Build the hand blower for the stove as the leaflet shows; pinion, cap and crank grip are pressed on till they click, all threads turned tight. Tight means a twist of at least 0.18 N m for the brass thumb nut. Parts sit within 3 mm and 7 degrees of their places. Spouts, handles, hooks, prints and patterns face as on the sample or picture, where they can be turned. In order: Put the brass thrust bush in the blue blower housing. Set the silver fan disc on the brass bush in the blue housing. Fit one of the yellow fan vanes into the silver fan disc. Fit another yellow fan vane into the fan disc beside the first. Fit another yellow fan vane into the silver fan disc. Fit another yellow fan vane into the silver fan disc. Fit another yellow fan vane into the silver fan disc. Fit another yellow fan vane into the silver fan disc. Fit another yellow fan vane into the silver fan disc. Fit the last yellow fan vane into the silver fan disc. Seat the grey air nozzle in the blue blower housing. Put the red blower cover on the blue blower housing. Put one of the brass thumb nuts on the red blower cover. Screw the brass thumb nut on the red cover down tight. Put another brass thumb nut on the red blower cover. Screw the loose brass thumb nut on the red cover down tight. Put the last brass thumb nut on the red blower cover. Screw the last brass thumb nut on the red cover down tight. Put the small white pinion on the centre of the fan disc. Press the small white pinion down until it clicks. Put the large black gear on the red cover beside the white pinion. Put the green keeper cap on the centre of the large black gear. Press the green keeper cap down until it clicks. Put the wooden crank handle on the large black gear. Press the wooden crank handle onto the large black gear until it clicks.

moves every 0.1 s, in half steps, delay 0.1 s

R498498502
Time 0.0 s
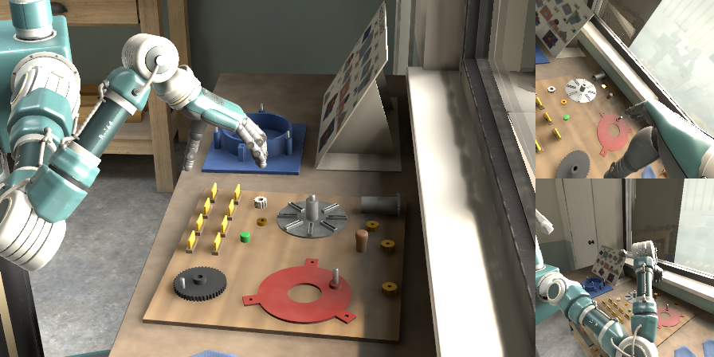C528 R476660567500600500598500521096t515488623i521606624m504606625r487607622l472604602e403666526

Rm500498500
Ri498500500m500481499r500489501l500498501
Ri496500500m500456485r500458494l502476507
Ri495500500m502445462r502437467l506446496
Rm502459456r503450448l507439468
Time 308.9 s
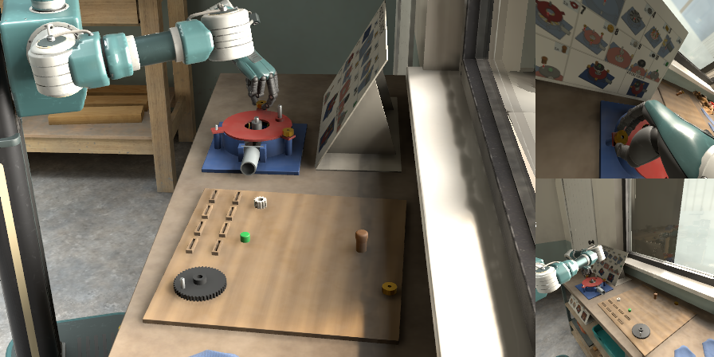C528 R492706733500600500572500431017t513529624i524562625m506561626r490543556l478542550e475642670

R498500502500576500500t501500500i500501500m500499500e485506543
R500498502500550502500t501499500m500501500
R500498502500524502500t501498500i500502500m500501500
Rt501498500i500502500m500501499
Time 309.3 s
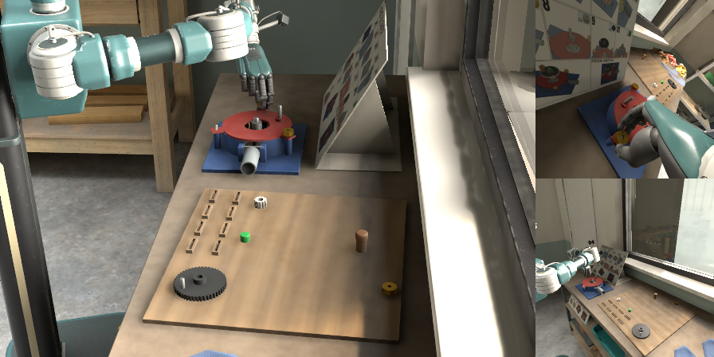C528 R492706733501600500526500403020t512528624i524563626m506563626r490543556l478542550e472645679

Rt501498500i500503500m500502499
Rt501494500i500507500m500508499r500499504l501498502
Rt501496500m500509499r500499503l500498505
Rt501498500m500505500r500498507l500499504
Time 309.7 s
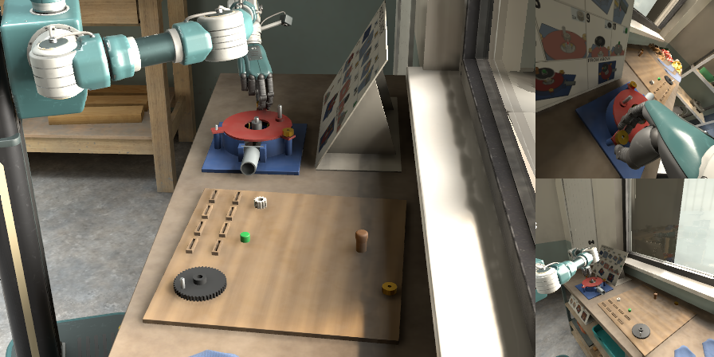C528 R492706734501600500523500403027t513525624i524567626m506567625r490542556l478541551e472645680

Rr500499504l500499506
Rm500499500
Rm500499500r500500502l501500504
Rt501500500r500500502
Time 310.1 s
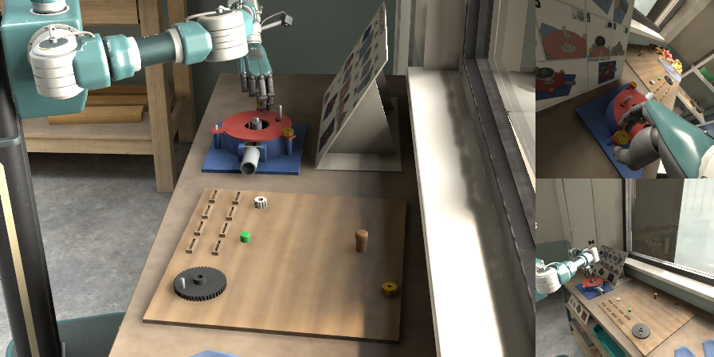C528 R492706734500600500523500403034t514522624i524571626m506572625r490541562l478539558e472645680

Rr500500502
Rr500500502
R498500500500494500500e500492502
R496500500500466500500e505490488
R496500500498434498500e510494469
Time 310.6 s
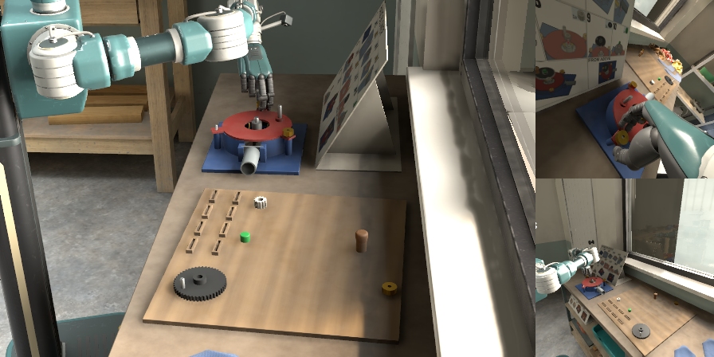C528 R492706734500600500524500403034t515522624i524571626m506571625r490541565l479539560e472645679

R496500500500406498500e515482451
R498498500500390498500e514458439
R498498500500384498500
R496502498500384500500
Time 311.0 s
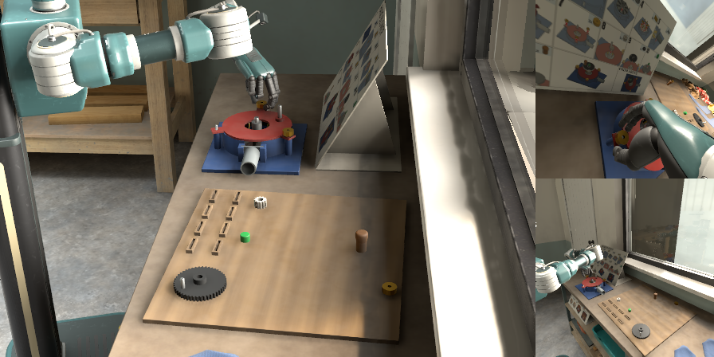C528 R492706734501600500575499434034t515522624i524571626m506571625r490541566l479539560e474640671

R498498500502384500500
R498498500502384500500
R498498500502384500500
R498498500502386500500e497502400
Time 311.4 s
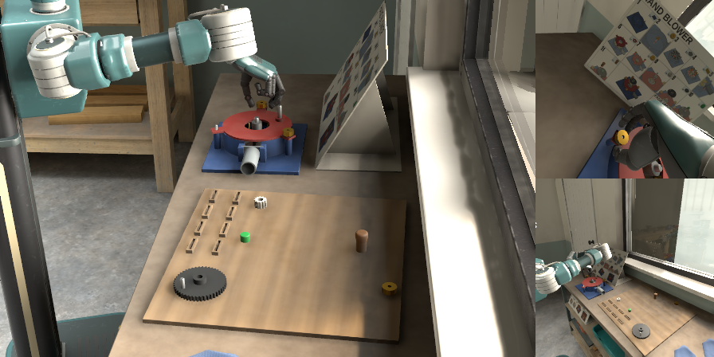C528 R492706734501600500600499510034t515522624i524571626m506571625r490541566l479539560e477636651

R498500500502394500500
R500500500502402500500e490492439
R500502500502414500500
R502498500502424500500
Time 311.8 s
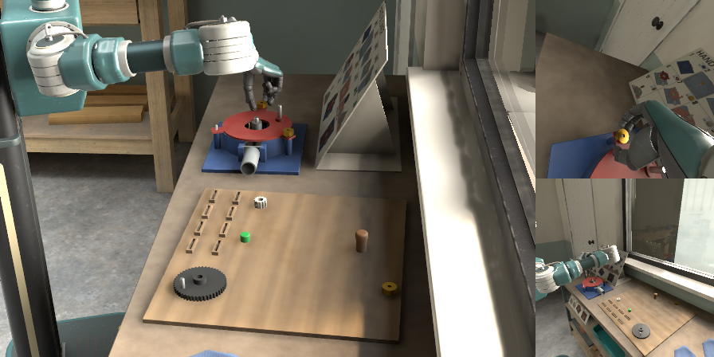C528 R491707733500600500565500576034t515522624i524571626m506571625r490541566l479539560e475635634

R502498502502430500500
R502500502502432500500
R500500502502432500500e506542502
R500500500500430500500
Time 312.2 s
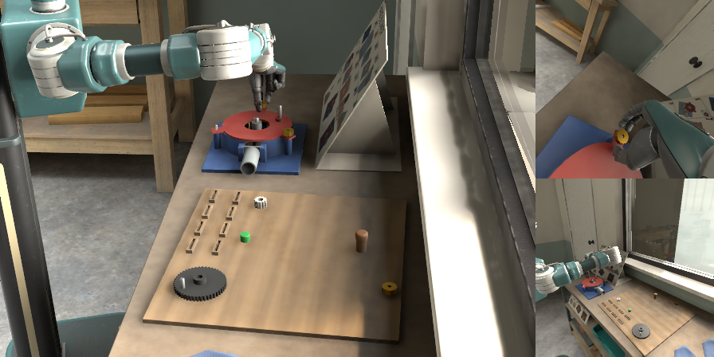C528 R492707733500600501519499598034t515522624i524571626m506571625r490541566l479539560e475638631

R498500502502426500500
R498502502502414500500
R498500502502398498500e509546569
R498498504500388498500
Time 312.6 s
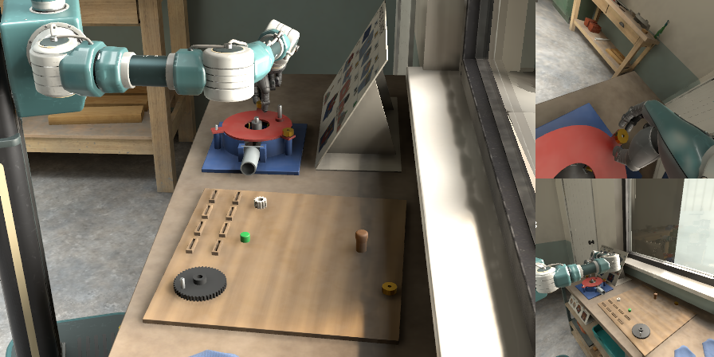C528 R492707733499600501467499595034t515522624i524571626m506571625r490541566l479539560e476649635

R498498504500384498500
R496500502500382498500e495508628
R498500502500384498500t500501500i500497500m500498500
R498498502500402498500t500504500i500494500m500495500
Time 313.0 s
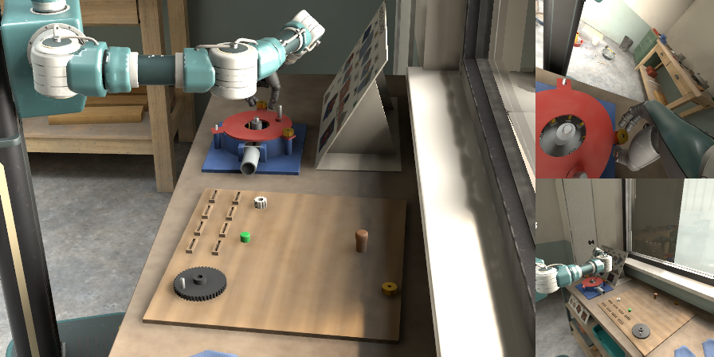C528 R492707733499600501409499542034t515522624i524571626m506571625r490541566l479539560e477654656

R498500502498424498500m500495500
R498500498498456498500t500504500i499494500m500495500e488490551
R498500500498482498500t500504500i499494500m500495500
Rt500504500i500494500m500495500
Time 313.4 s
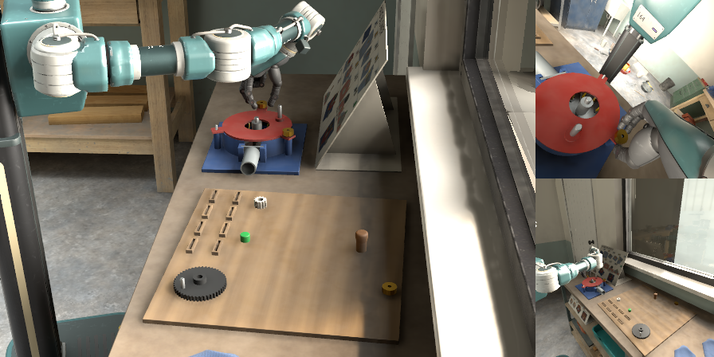C528 R492707734498600500401498489024t515526624i524565626m506566625r490541566l479539560e474653673

Rt500504500i500499499m500495500
R500500500498502500500t500504499i499495498m500498498
R500500500498524498500t501510497i499492497m500495497r500500498l500500498
R498500500500552496500t501516495i498489497m500491496r500500497
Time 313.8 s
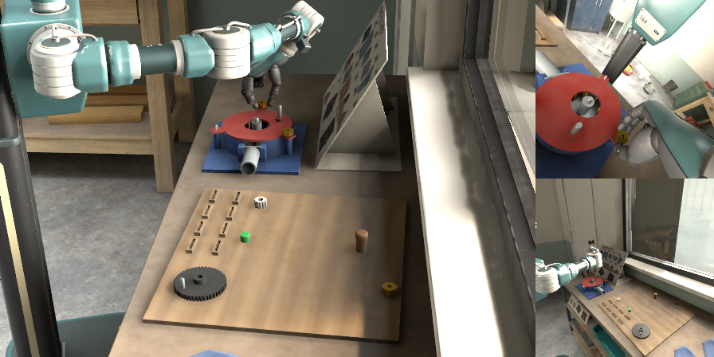C528 R492707733499600499401499488020t515528625i524563626m506563626r490541566l479539560e474652674

R498498498500580496500l501500497
R498498498500598498500r500500497e517504397
R500498500500608500500t502514496r500500497l501501498
R500498500500610500500t503514496m499491496l500500498e504492388
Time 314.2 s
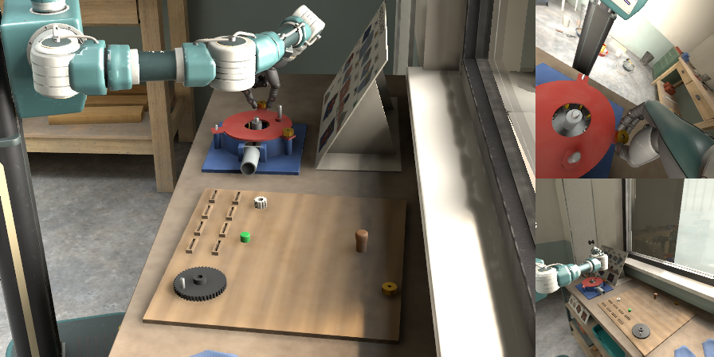C528 R492707733501600499406501535018t514530624i524562626m507563625r490541562l479539557e477653659

R500498500500610500500r500500497l500500498
R500498500500608500500e494466409
R500498500502600500500r500501497l500501498
R498498500502590500500e491428457
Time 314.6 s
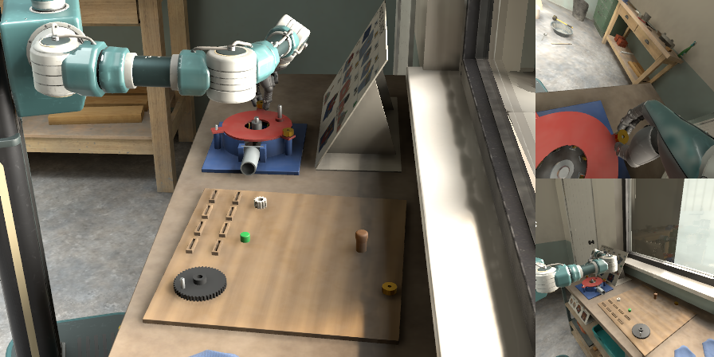C528 R492707733500600498456502590018t515530624i524562626m506563625r490540559l479540554e477650638

R498498500502582500500l500501498
R498498500500574500500
R498498500500568500500r499501499l500501498
R498498500498564500500e493452514
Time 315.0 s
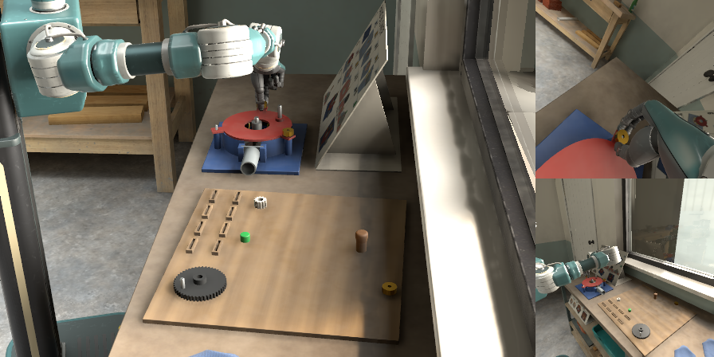C528 R492707733499600499513501599018t515530624i524562626m506563625r490541557l478541552e475635633

R496498500498568500500e502502506
R498498502498576500500e510550499
R498498500500584498500e513562517
R498498500498594498500
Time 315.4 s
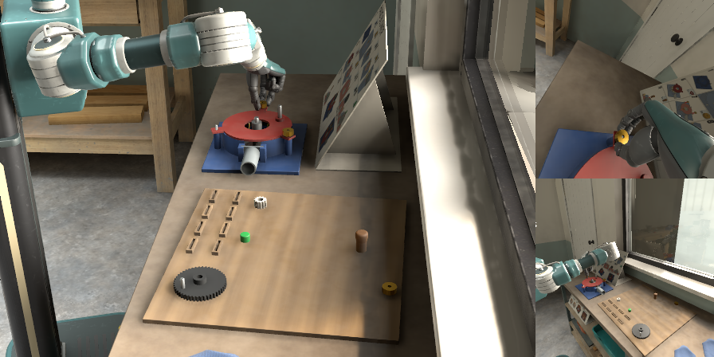C528 R492707733499600499558501582018t515530624i524562626m506563625r490542556l478542551e475633634

R498498502498604500500
R498498502498608500500e506502589
R498496502498608500500
R498496502498608500500e497506596
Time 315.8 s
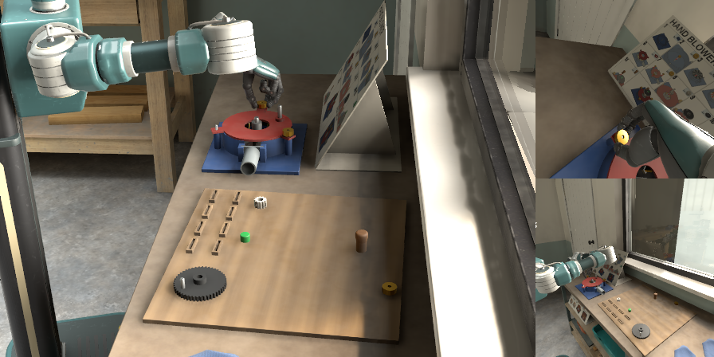C528 R492707734499600500597501525018t516529624i524561626m506562625r490542556l478542551e477638646

R498498502498608500500t502516495m500493497r500501499e492504594
R498498502498606500500
R498498502498606500500e484514581
R500496502498608500500e483534573
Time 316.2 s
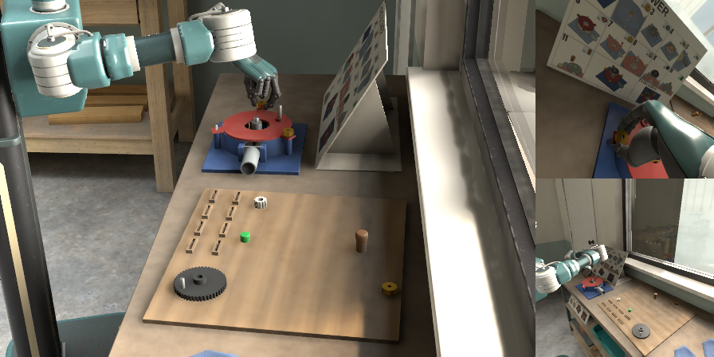C528 R492706734500600501588500452018t515529624i524561626m507562625r490543556l478542551e476640665

R498496502498604500500t502511497i499494498m499495498
R498498500500584502500t501503499i500499499m500498499e487520547
R498498500500560502500t500499500i500501500m500500499e488490531
R498498500500532500500t500498500i500501500m500501500
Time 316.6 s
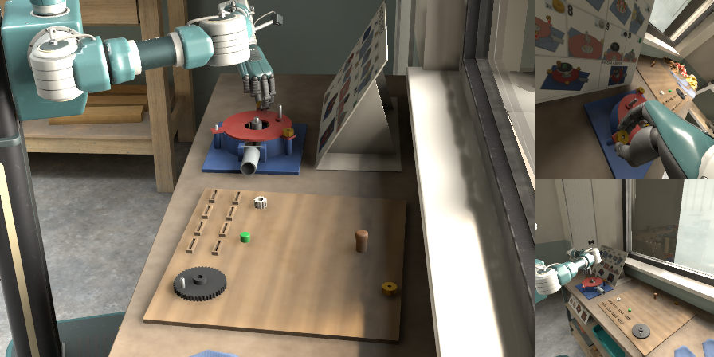C528 R492706734500600500537500407018t514529624i524561625m506564625r490543556l478542551e473646677

R496500502500512500500t500498500i500502500
Rt500497500i500503500m500501500
R498500500t501494500i499508500m500505499r500499502l500499501
Rt501496501i499509500m500506500r500498504l500498504
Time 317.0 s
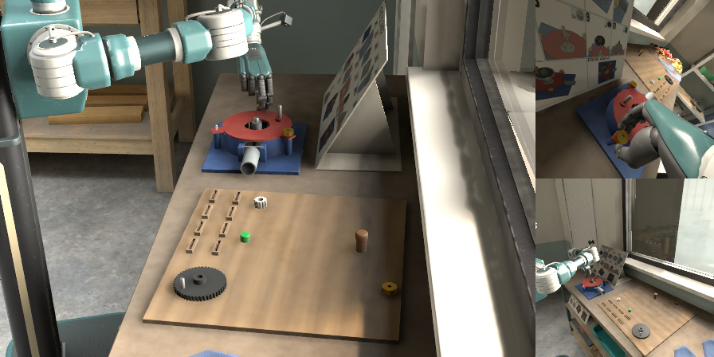C528 R492706734501600500523500403023t514527624i524564625m506566625r490543556l478542551e472644680

Rt501498500i500505500r500499503l500499503
Rm500501500r500499506l501499505
hold
Rr500500504
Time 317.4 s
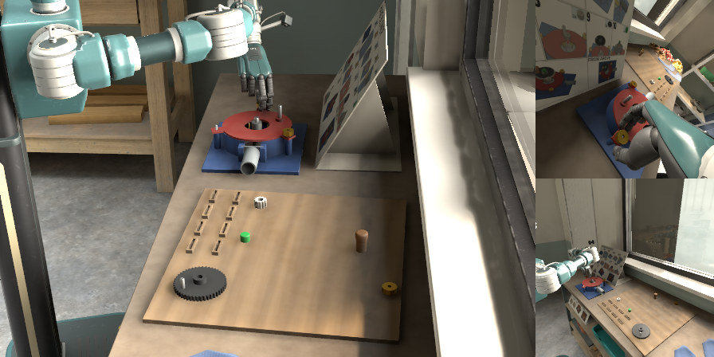C528 R492706734500600500523500403033t515523624i523571626m506571625r490541560l478540555e472645680

Rr500500502l500500502
Rr500500502
Rl500500502
R498500500498478500500
R498500500498446498500r500500501e509504481
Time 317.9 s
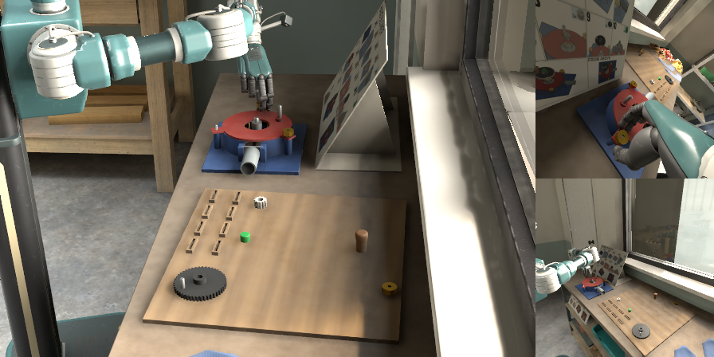C528 R492706734500600500523500403033t515523624i524571626m506571625r490541565l478540559e472645679

R496498500498414498500
R496498500500396498500e516466441
R498500500500386498500e515454427
R498498500502384500500
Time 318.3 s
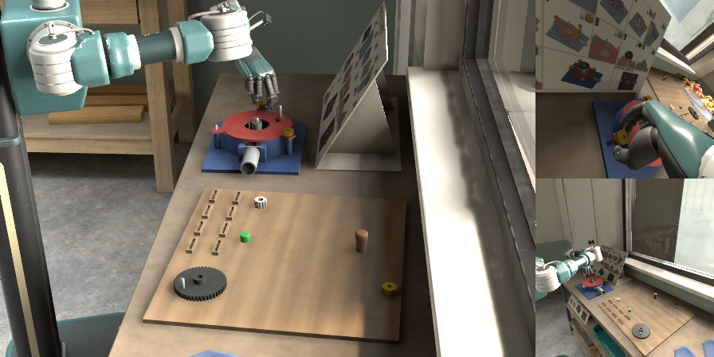C528 R492706734501600499569499428033t515523624i524571626m506571625r490541566l478540559e474642672

R496498500502384500500
R496498498502384500500
R498500500500384500500
R500500500500384500500e497498398
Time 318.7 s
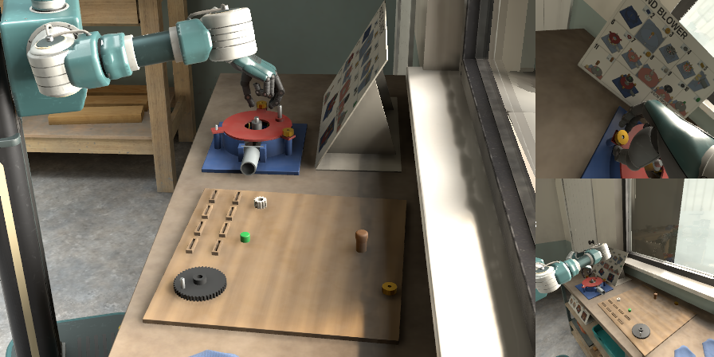C528 R492706734501600501600499502033t515523624i524571626m506571625r490541566l478540559e477636653

R500500500502392500500
R498498500504402500500e491498431
R498498500502412500500
R502498502502422500500
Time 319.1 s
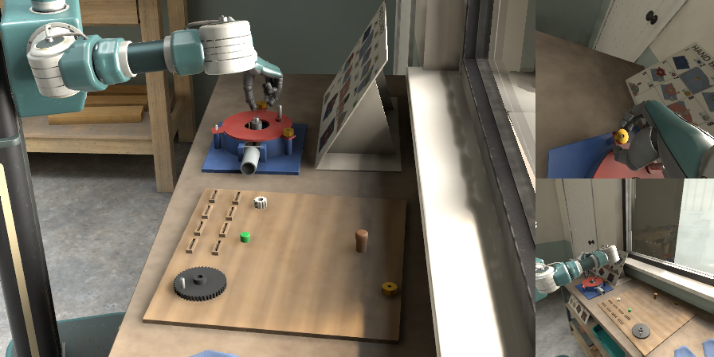C528 R492707733500600500571499571033t515523624i524571626m506571625r490541566l478540559e476636635

R502500502502430500500
R502500502502434500500
R500500500502434500500e502530494
R500498502500432500500
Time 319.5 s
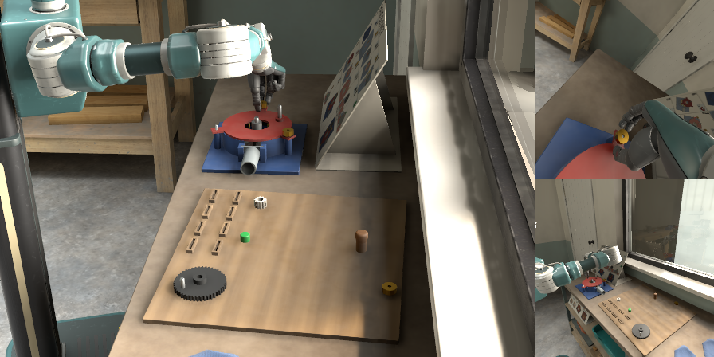C528 R492707733500600501526499596033t515523624i524571626m506571625r490541566l478540559e475637631

R498500502500430500500
R496500502502424500500
R498500500502410500500e509552549
R498500502502396498500
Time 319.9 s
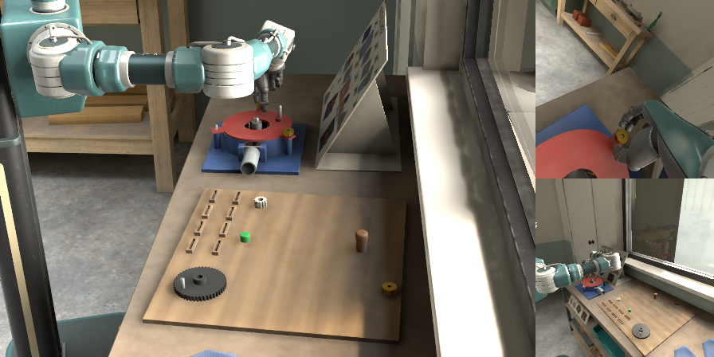C528 R492707733499600501478499597033t515523624i524571626m506571625r490541566l478540559e476648633

R498500504500386498500
R498500504500384498500e500518620
R498500504500382498500
R498500502500388498500t500502500i500496500m500497500e483490627
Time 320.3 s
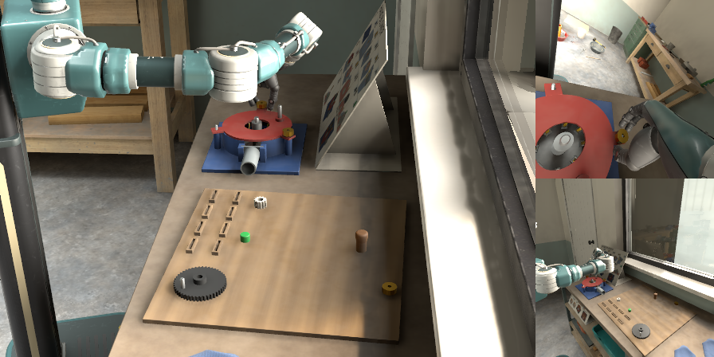C528 R492707733499600500416499555033t515523624i524571626m506571625r490541566l478540559e477654652

R496500500498408498500t500504500i500495500m500496500
R498496500498432498500i500494500m500496501
R498498500498464498500t500503501i500494500m500496501
Rt500503500i500494500m500495500
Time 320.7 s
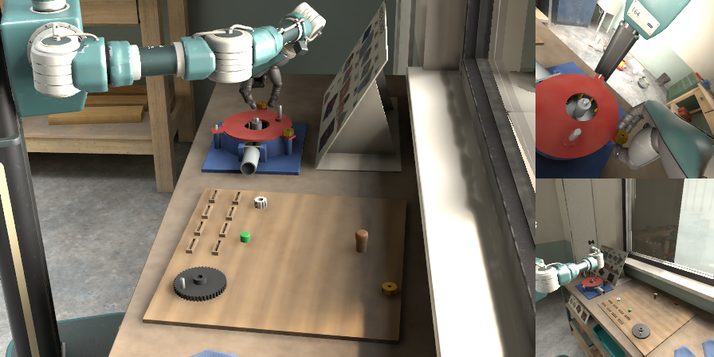C528 R492707733498600500400498493026t515526624i524566626m506567625r490541566l478540559e474653672

R500500498498498498500t500504500i500499499m500494499
Rt500505500m500494500
Rt500501499i499496499m500499499
R500500500500508500500t501508498i499491499m500495498r500500499l501500499
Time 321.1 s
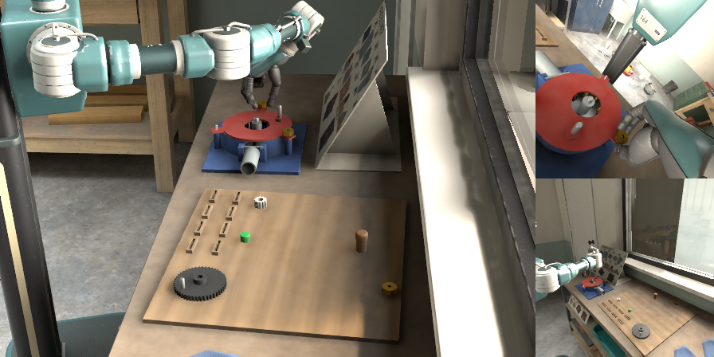C528 R492707733499600499401499487020t515529625i524565625m506563626r490541566l478540559e474653674

R498500500500532498500t501515495i498488497m499491495r500500497l501500497
R498500500500562496500t502519494i498487496m499489495e517502435
R500500498500588496500r500500497
R500500498500602498500m500491496r500500497l501500498e517502395
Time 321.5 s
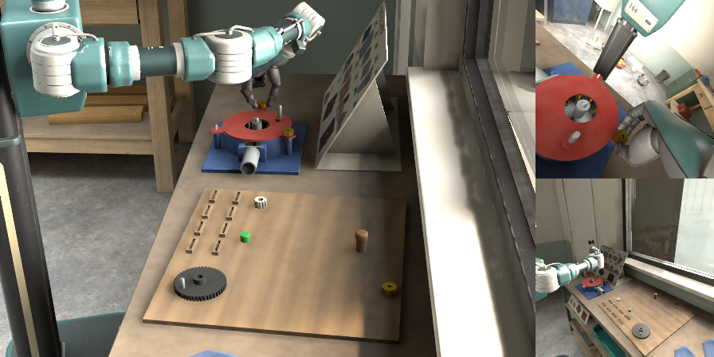C528 R492707733500600499400500507017t515530624i524563626m506562625r490541564l479540557e475653667

R500500500500608500500l501501498
R500500500500610502500r500500497l500501498e502492390
R498500500500610500500
R498500500500606500500r500501497l500500498e494464413
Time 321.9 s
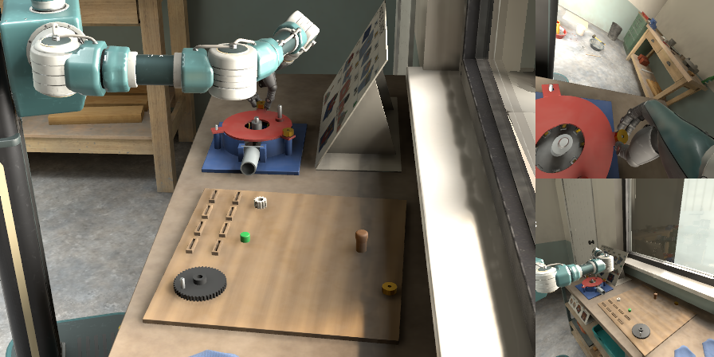C528 R492707733500600499430501572017t515531624i524563626m506562625r490541561l479540555e477652646

R498498500502596500500e490444435
R498498500502588500500r500501497l500501498
R498498500500580500500e489418483
R498498502500572500500
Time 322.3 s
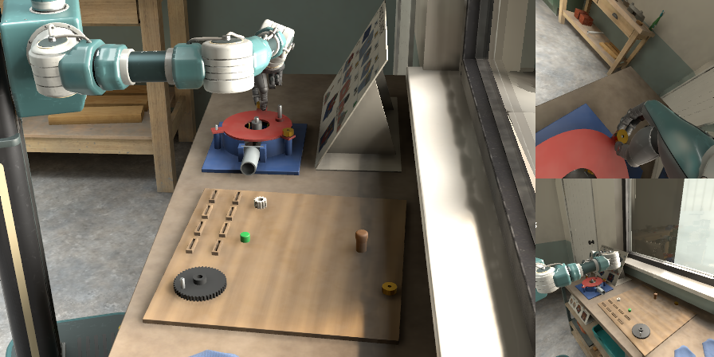C528 R492707733500600499491501600017t515531624i524563626m506562625r490541558l479541552e476642633

R498498502500566500500t502516495m500493497r500501499l500501499
R496500500500564500500t502514496i498490497m500494498e495468512
R496500502498570500500t502512496i498491497m500495498r499501499e506524502
R498498502498578500500e514566503
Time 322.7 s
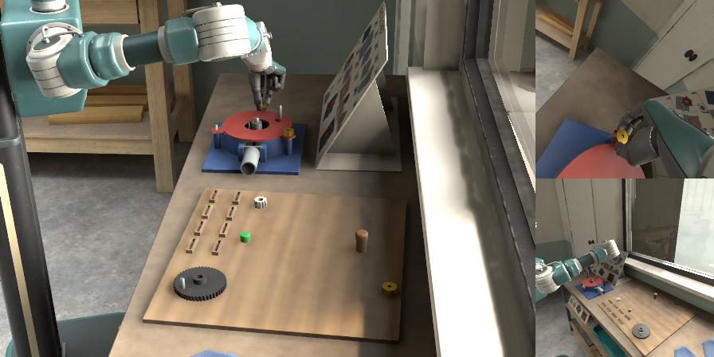C528 R492707733500600500538500593017t515530624i524563626m506562625r490542556l478542551e474629634

R500498502500588500500t503516495i498489497m500492497
R498498502500598500500t503518494
R498498502498604500500t503513496i498491497m500495498
R498498502498608500500e504502592
